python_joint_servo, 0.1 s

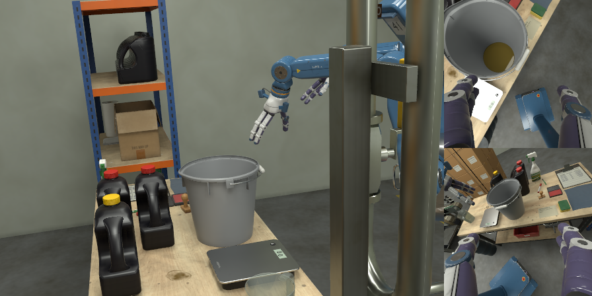R joints 172 19 85 32 -67 36, 576 -188 443, 37 70 -61, 70 -64 -31, 126, tips 0 -75 146, 12 74 147, -12 74 147. L joints 172 5 85 6 -66 69, 571 216 386, 34 -16 -93, -31 -95 5, 126, tips 0 75 145, 12 -74 147, -12 -74 147. Torso joints 725. Camera -121 1597 761, 52 -81 -26, -85 -53 -7
right.servo_j([3.001, 0.340, 1.479, 0.551, -1.167, 0.628])
right.gripper.move(0.126)
right.move_thumb(0.000, -0.075, 0.146)
right.move_index(0.012, 0.074, 0.147)
right.move_middle(-0.012, 0.074, 0.147)
left.servo_j([3.001, 0.079, 1.487, 0.106, -1.154, 1.208])
left.gripper.move(0.126)
left.move_thumb(0.000, 0.075, 0.145)
left.move_index(0.012, -0.074, 0.147)
left.move_middle(-0.012, -0.074, 0.147)
torso.move(0.725)

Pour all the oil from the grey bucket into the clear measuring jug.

right.servo_j([3.000, 0.340, 1.482, 0.552, -1.166, 0.625])
left.servo_j([3.000, 0.077, 1.488, 0.108, -1.153, 1.208])
left.move_thumb(0.000, 0.074, 0.145)
left.move_index(0.012, -0.073, 0.147)
left.move_middle(-0.012, -0.073, 0.147)
